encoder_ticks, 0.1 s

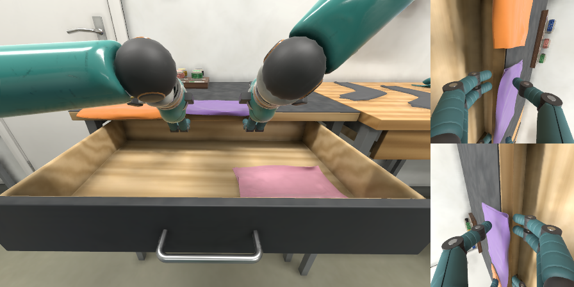R joints 123 42 -125 110 -162 69 134, 622 -92 805, 86 2 -50, -50 -1 -86, 36, tips 0 -27 146, 12 26 147, -12 26 147. L joints 72 42 -60 110 1 -81 -99, 621 86 804, 87 0 -50, 50 1 87, 35, tips 0 27 146, 12 -26 147, -12 -26 147. Torso joints 393. Base. Head 0 29. Camera 188 0 945, 88 0 -48, 0 -100 0
3442,2523,629,3304,200,2833,3567,36,0,-27,146,12,26,147,-12,26,147,2869,2526,1361,3296,2055,1129,920,35,0,27,146,12,-26,147,-12,-26,147,393,0,0,2048,2048,2373

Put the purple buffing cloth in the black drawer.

3442,2522,630,3284,204,2814,3560,36,0,-26,146,12,26,147,-12,25,147,2876,2524,1364,3276,2062,1145,916,35,0,26,146,12,-26,147,-12,-25,147,393,0,0,2048,2047,2373
